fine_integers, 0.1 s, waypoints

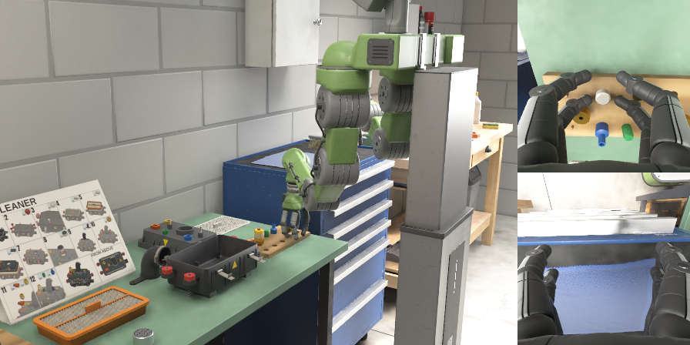R 422 -561 1060, 0 0 -100, 0 100 0, 126, tips 18 -74 147, 18 74 147, -18 74 147, -18 -74 147. L 413 -146 813, -1 0 -100, -1 100 0, 30, tips 18 23 147, 18 -23 147, -18 -23 146, -18 23 146. Base. Camera -571 1535 1480, 55 -81 -23, -83 -56 1
42206,-56067,105979,1,-31396,-22,12610,1842,-7385,14667,1842,7367,14672,-1842,7367,14672,-1842,-7367,14672,41283,-14615,81263,105,-31357,14,3013,1841,2284,14662,1842,-2329,14664,-1842,-2333,14627,-1842,2334,14641,0,0,0

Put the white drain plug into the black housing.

42225,-56063,105953,0,-31406,-11,12610,1843,-7381,14668,1842,7362,14674,-1842,7362,14674,-1842,-7362,14674,41307,-14620,80990,159,-31384,32,3012,1841,2333,14667,1842,-2317,14669,-1842,-2373,14632,-1842,2304,14633,-55,61,4
